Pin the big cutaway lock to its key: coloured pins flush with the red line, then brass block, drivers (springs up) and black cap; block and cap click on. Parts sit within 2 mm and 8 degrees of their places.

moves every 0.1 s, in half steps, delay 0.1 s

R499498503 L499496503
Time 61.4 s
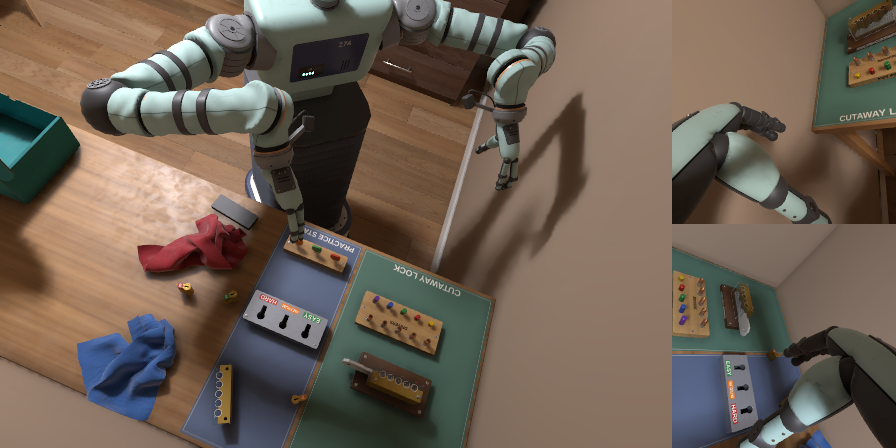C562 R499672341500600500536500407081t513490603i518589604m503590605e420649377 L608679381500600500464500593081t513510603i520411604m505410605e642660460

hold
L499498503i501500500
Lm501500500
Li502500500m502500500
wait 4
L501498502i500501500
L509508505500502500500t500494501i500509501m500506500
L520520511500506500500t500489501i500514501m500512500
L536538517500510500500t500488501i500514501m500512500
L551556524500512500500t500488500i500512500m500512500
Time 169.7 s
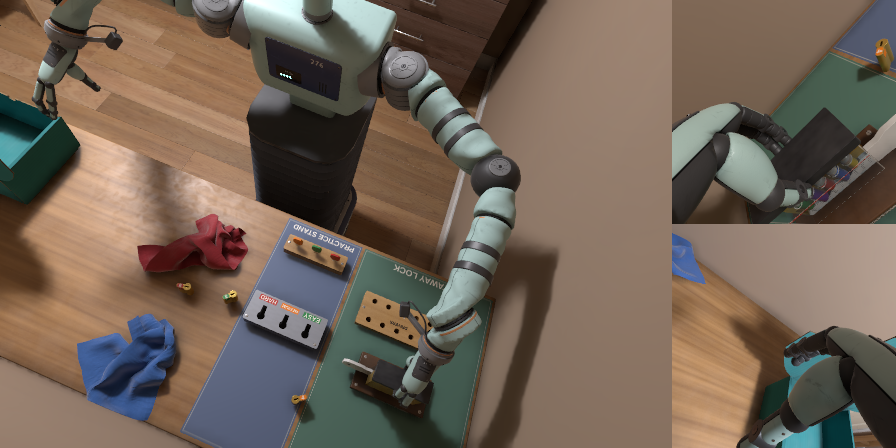C562 R391671397500600500437500422081t513490603i518589604m503590605e381642485 L560716274500600500537500593037t511485604i519436605m504436605e598660362

L501514502
L502522504t505461484
L501528502
L501528502
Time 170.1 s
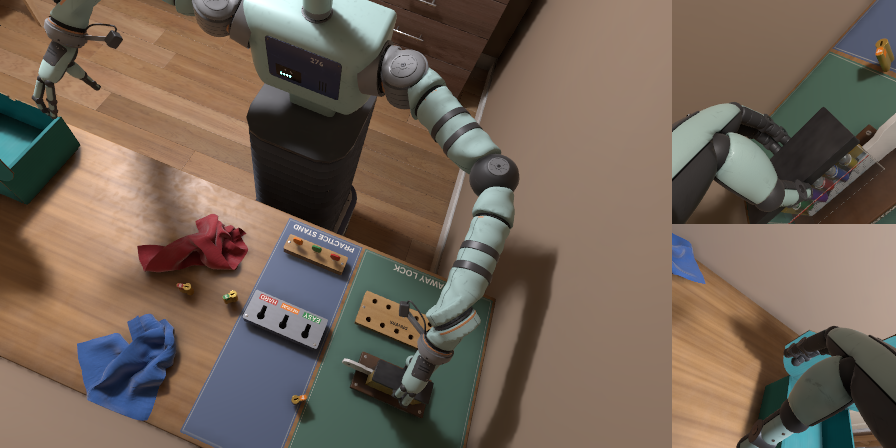C562 R391671398500600500437500422081t513490603i518589604m503590605e381642485 L560717274500600499537501593036t511485604i519436605m504436605e598660361

hold
L501524502
L501520502
L501510502
L502500504
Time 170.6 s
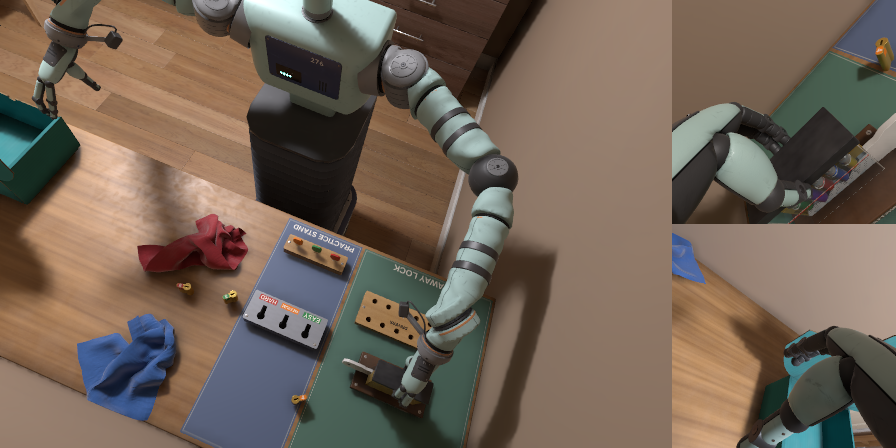C562 R391671398500600500437500422081t513490603i518589604m503590605e381643485 L560717274500600500537500593036t511485604i519436605m504436605e597661361

L502498504
hold
hold
hold
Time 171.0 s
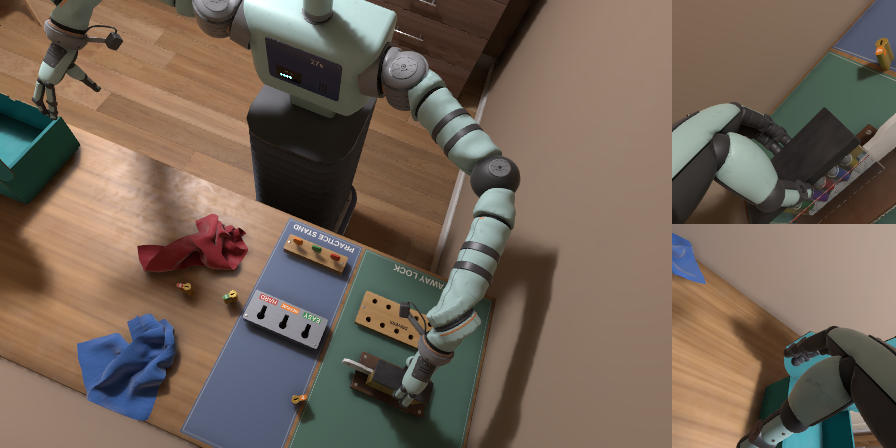C562 R391671397500600500437500422081t513490603i518589604m503590605e381643485 L560716274500600500537500593037t512485604i519436605m504436605e598660362

Lt503469490i499516496m500516495
L499498503t501489498i500505499m500506499
L499496503t500501500i500499500m500499500
L500494504t500501500i500499500m500499500
L500482504t500501500i500498500m500498500
L502468506t500501500i500498500m500498500
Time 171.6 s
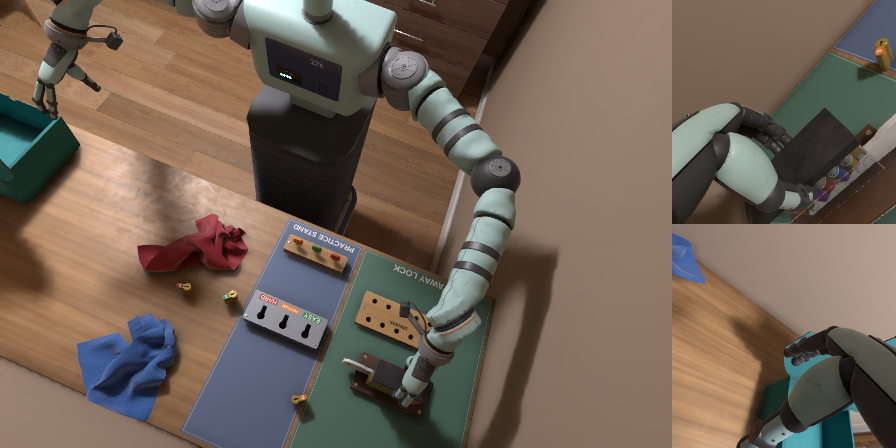C562 R391671397500600500437500422081t513490603i518589604m503590605e381642485 L560716274500600501537499593041t511488604i519434605m504434606e598660362

L506450519t500506500i500495500m500495500
L515440539t501509500i500490500m500491500
L524448562t501507500i501493500m501494500
L531464578i501498500
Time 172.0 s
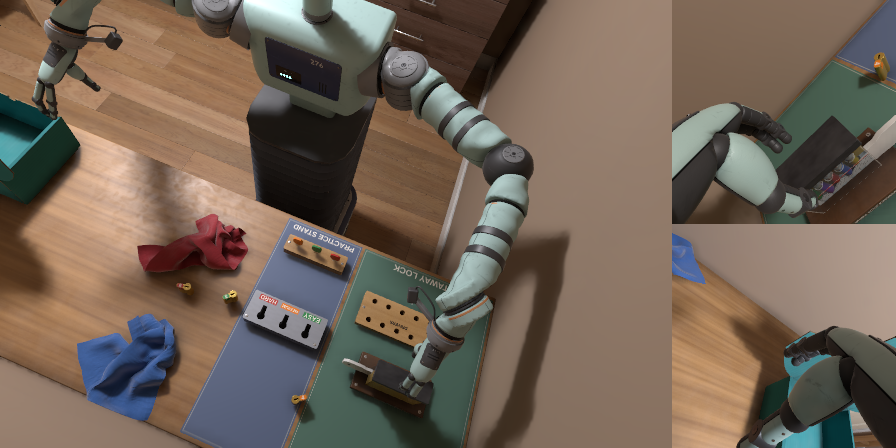C562 R391671397500600500437500422081t513490603i518589604m503590605e381642486 L562705279500600500537500593054t512494604i519427606m504427606e603655365

L533472584500498500500t501501500
L529474579i500501500
L520480559t500499500
L514488538
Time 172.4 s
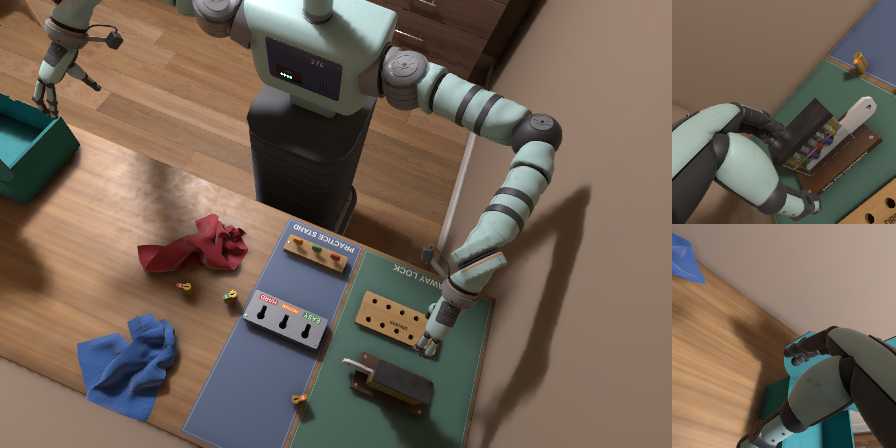C562 R391671398500600500437500422081t513490603i518589604m503590605e381642485 L569699297500600499536501593057t513496604i520426605m505426606e618647381

L506494519
hold
hold
hold
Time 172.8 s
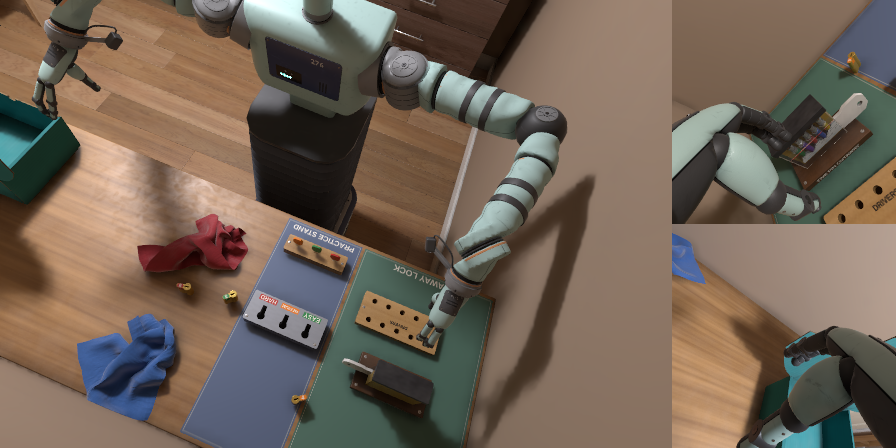C562 R391671397500600500437500422081t513490603i518589604m503590605e381643485 L570699299500600500536500593056t513495604i520426605m505426606e619647383

hold
hold
hold
hold
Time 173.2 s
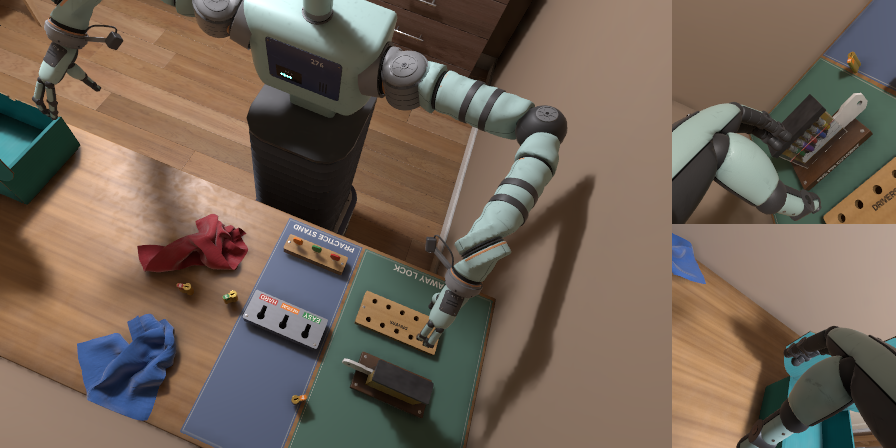C562 R391671398500600500437500422081t513490603i518589604m503590605e381642485 L570699299500600500536500593056t513495604i520426605m505426606e619647383

hold
hold
hold
hold
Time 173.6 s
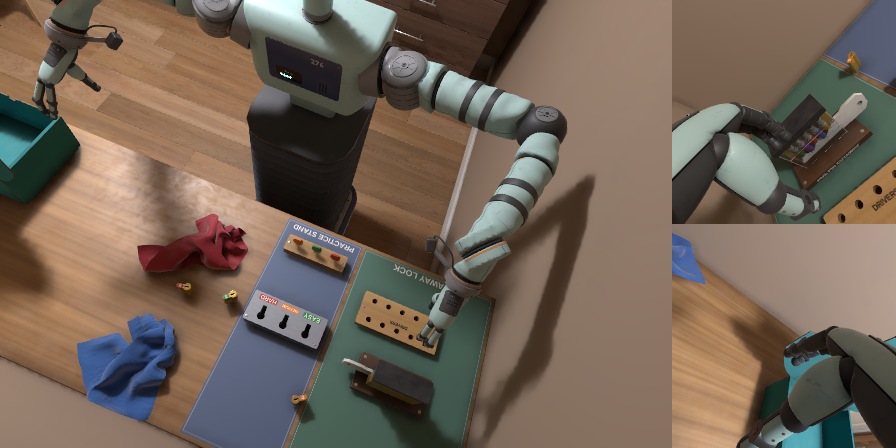C562 R391671397500600500437500422081t513490603i518589604m503590605e381643485 L570699299500600500536500593056t513495604i520426605m505426606e619647383

done
